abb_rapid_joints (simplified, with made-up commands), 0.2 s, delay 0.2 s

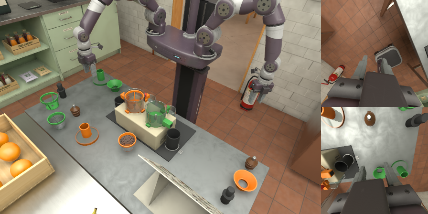R joints 9 39 23 76 1 43 -14, 516 -261 231, -1 1 -100, 8 -100 -1, 54. L joints 97 23 36 103 0 18 -50, 21 525 198, 0 1 -100, 73 -68 0, 42. Torso joints 825. Base. Camera 1003 676 903, -56 -47 -68, -67 74 4
T_ROB_R: MoveAbsJ [9.3,39.5,23.0,75.6,0.6,42.7,-14.4], v10, fine, tool0;
T_ROB_R: g_MoveTo 53.6;
T_ROB_L: MoveAbsJ [96.7,23.0,35.5,102.6,0.2,18.5,-49.7], v10, fine, tool0;
T_ROB_L: g_MoveTo 41.7;
Set_torso [824.6];
Set_base [0.0,0.0,0.0];

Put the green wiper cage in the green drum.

T_ROB_R: MoveAbsJ [19.6,50.1,18.5,64.2,0.1,47.6,-24.4], v300, fine, tool0;
T_ROB_L: MoveAbsJ [96.7,23.0,35.5,102.7,0.1,18.4,-49.5], v10, fine, tool0;
Set_base [-0.1,0.0,0.0];
